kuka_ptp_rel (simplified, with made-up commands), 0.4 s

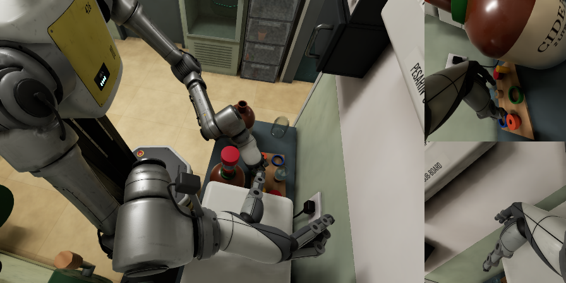R joints 14 24 25 143 38 -87 82, 555 -375 1128, 63 68 -37, 73 -69 -3, 104, tips 9 -10 133, 25 112 135, 7 113 135, -11 113 131. L joints 35 8 -65 89 4 -55 -4, 596 -131 753, 52 14 -84, -26 97 0, 42, tips 12 -11 134, 16 -91 135, 6 -47 81, -11 -43 71. Torso joints 728. Base. Camera 429 -480 1474, -2 53 -85, 100 0 -2

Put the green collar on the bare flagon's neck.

L: PTP_REL {A1 -1.64, A2 -0.91, A3 -0.66, A4 -4.44, A5 -2.03, A6 4.31, A7 0.34}
L: GRIP(41.1)
